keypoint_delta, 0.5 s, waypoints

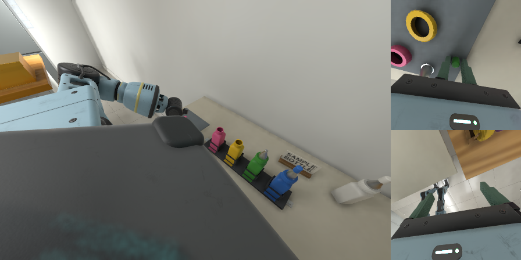R 413 309 -252, 1 100 0, 52 -1 -85, 110. L -90 540 441, -1 100 0, 75 0 -66, 26. Base. Head 58 47. Camera 559, 0 73 69, 100 0 0

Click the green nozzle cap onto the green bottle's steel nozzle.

R500500500 L508486497481499516519499482 B500500500
